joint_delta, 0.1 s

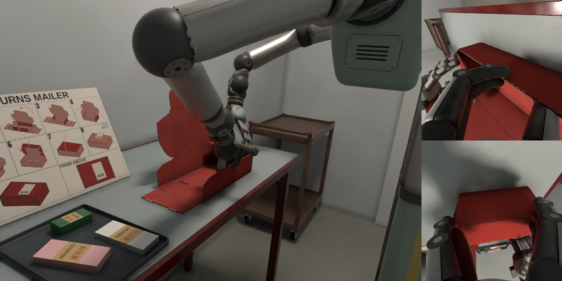R joints 82 42 -111 97 -49 13 -37, 475 -127 78, -14 43 -89, -99 -5 13, 126, tips 0 -77 144, 23 74 147, 0 77 145, -23 74 147. L joints 63 48 -110 116 -13 -11 41, 395 0 75, 15 -73 -67, 11 68 -72, 50, tips 0 80 142, 23 15 126, 0 12 134, -23 -74 147. Torso joints 817. Base. Camera -17 865 407, 48 -83 -28, -86 -51 6

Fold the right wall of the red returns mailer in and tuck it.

R493504498516511472506495t500506503i500500500m500491504r500500500 L477501498479530533490512t500501500i500490508m500489507 T499 B500500500
